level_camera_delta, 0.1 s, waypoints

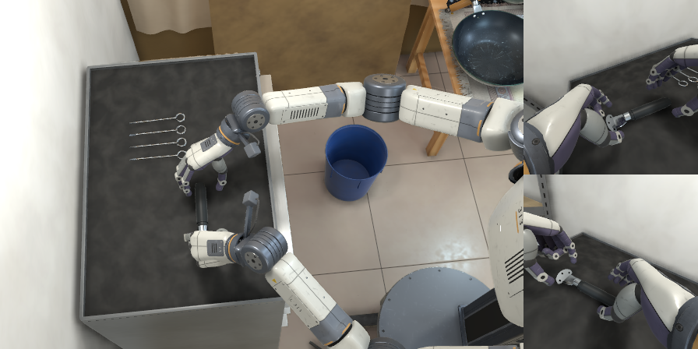R -141 1255 538, -8 91 -42, -96 -18 -20, 58, tips 15 10 124, 21 83 125, 4 83 125, -12 84 122, -28 86 109. L -129 1257 419, -13 91 40, 99 10 10, 36, tips 15 -12 125, 15 -82 126, 6 -44 74, -10 -40 66, -22 -39 60. Camera 1318, 0 91 41, 100 0 0

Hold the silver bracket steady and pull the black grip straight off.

R501500501500501501499t500500500i500501500m500501500r500499500 L500499500501501500499t500500500i500500500m500500501r500499500l501500500
